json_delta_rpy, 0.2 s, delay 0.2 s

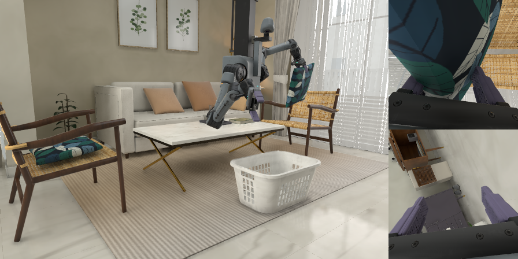R 397 -699 684, 55 -70 -46, -28 36 -89, 94. L 230 817 896, 32 45 -84, -82 58 -1, 69. Base. Camera 847 -1874 815, -55 81 -18, 83 56 1

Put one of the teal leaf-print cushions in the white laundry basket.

{"left": {"position": {"x": 22.5, "y": -27.0, "z": -18.6}, "rotation": {"roll": -1.3, "pitch": -1.8, "yaw": -6.6}, "grip": 0.65}}
